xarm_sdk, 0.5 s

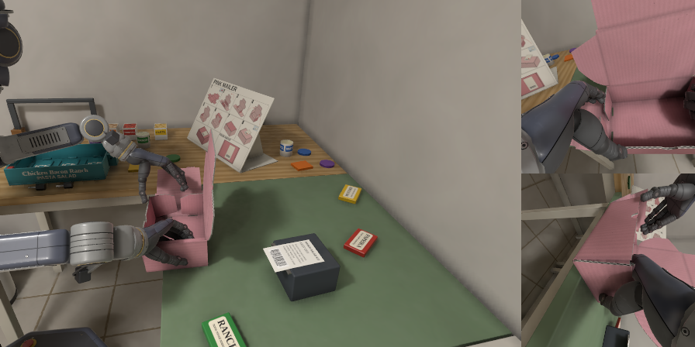R 503 -52 32, 71 5 -70, -3 100 5, 6, tips 16 37 123, 21 57 124, 4 57 126, -12 60 121, -27 62 109. L 445 139 96, 25 -35 -90, -92 -37 -11, 94, tips 15 8 123, 15 -105 124, 6 -97 127, -12 -107 122, -28 -104 103. Base. Camera 579 -648 554, 14 88 -45, 99 -14 4
right.set_servo_cartesian([503.0, -52.3, 32.2, 176.1, 45.3, 178.9])
right.set_gripper_position(51)
right.move_thumb(16.0, 36.7, 123.4)
right.move_index(20.7, 57.5, 124.1)
right.move_middle(3.5, 57.4, 125.8)
right.move_ring(-12.3, 59.6, 121.5)
right.move_little(-27.3, 61.6, 109.1)
left.set_servo_cartesian([445.0, 139.3, 95.8, -172.8, -24.5, -70.9])
left.set_gripper_position(830)
left.move_thumb(15.0, 7.9, 122.9)
left.move_index(15.0, -104.7, 123.9)
left.move_middle(6.5, -96.9, 126.6)
left.move_ring(-12.1, -106.6, 121.7)
left.move_little(-28.3, -103.9, 102.5)
base.move(0.0, 0.0, 0.0)

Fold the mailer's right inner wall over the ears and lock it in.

right.set_servo_cartesian([503.1, -52.8, 31.6, 176.0, 45.4, 178.7])
right.set_gripper_position(4)
right.move_thumb(16.0, 39.5, 122.4)
right.move_index(20.9, 56.5, 124.4)
right.move_middle(3.7, 52.5, 123.8)
right.move_ring(-12.2, 58.9, 120.9)
right.move_little(-27.3, 60.9, 108.8)
left.set_servo_cartesian([445.6, 139.2, 96.3, -172.9, -24.9, -70.7])
left.set_gripper_position(850)
left.move_thumb(15.2, 11.2, 123.1)
left.move_index(21.1, -106.0, 123.9)
left.move_middle(3.3, -105.3, 125.3)
left.move_ring(-12.0, -106.8, 121.7)
left.move_little(-28.2, -104.0, 102.6)
